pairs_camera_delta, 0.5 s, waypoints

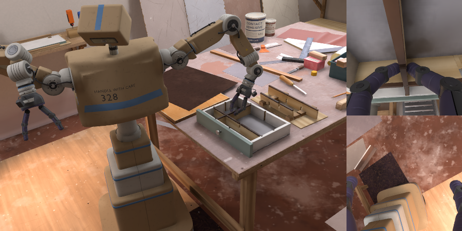R -487 61 1289, 30 94 14, -94 27 18, 126, tips 0 -74 146, 0 74 147. L 313 -17 1774, -40 90 19, 51 39 -77, 6, tips 0 11 145, 0 -12 147. Base. Camera 981, -8 -85 -52

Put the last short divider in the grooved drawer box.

R: position x=+1 y=+1 z=+1 rotation rx=-0.1 ry=+0.0 rz=+0.0 | L: position x=-1 y=-14 z=-8 grip=+12 thumb thumb_x=+0 thumb_y=+6 thumb_z=+0 index index_x=+0 index_y=-6 index_z=-1 | base forward=-1 left=+0 turn_left=+0.0
